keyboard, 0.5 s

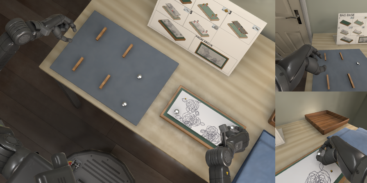R 400 1438 236, -2 82 57, 100 -1 4, 7, tips 17 31 124, 16 62 125, 7 44 67, -10 41 59, -22 40 54. L -236 1306 579, 54 82 -19, -33 0 -94, 17, tips 15 -25 125, 15 -69 125, 6 -43 74, -10 -40 66, -21 -39 59. Base. Camera 1498, 1 97 26, 100 -1 0

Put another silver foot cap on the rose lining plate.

R> thumb -1 -7 2 index -1 5 1
